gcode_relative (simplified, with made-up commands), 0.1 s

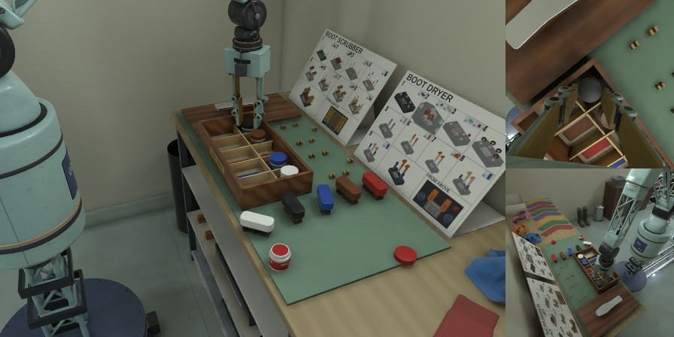R 695 115 884, 0 0 -100, 70 -72 1, 49. Base. Camera 229 -1028 1525, 32 76 -56, 92 -39 0

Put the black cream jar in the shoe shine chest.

G91 G1 X-0.1 Y0.0 Z0.4 A0.0 B0.0 C0.0 S63.6
